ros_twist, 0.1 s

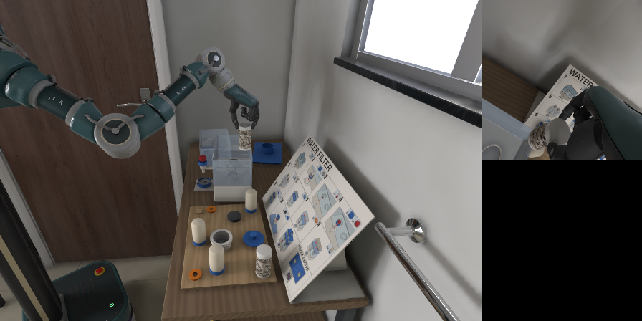R 644 -399 303, 0 0 -100, 80 -60 0, 21, tips 15 22 124, 15 70 125, 6 45 63, -10 43 56, -22 42 51. Base. Camera 138 -1043 628, 53 70 -49, 80 -60 0

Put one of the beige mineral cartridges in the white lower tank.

twist: {linear: {x: 0.084, y: 0.213, z: -0.143}, angular: {x: 0.00, y: 0.00, z: 0.00}}
gripper: {position: 0.005}
thumb: {thumb_x: 0.000, thumb_y: 0.000, thumb_z: 0.000}
index: {index_x: 0.000, index_y: 0.000, index_z: 0.000}
middle: {middle_x: 0.000, middle_y: 0.000, middle_z: 0.000}
ring: {ring_x: 0.000, ring_y: 0.000, ring_z: 0.000}
little: {little_x: 0.000, little_y: 0.000, little_z: 0.000}
cmd_vel: {linear: {x: 0.000, y: 0.000}, angular: {z: 0.00}}
